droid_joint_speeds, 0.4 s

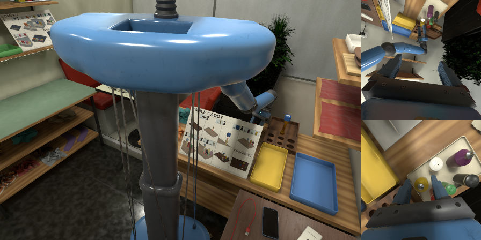R joints 35 39 45 4 -107 10, 489 -482 100, -27 26 -93, 70 71 0, 52. L joints -14 31 109 60 -107 -41, 511 -85 437, -3 -85 -53, 100 -4 0, 94. Torso joints 846. Base. Camera -708 -158 915, 82 12 -56, 16 -99 2

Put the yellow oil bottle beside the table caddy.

[-0.01, -0.03, 0.05, 0.00, -0.02, 0.01, 0.45, 0.01, 0.00, 0.01, 0.01, -0.01, 0.00, 0.00, 0.000, 0.000, 0.000, 0.000]
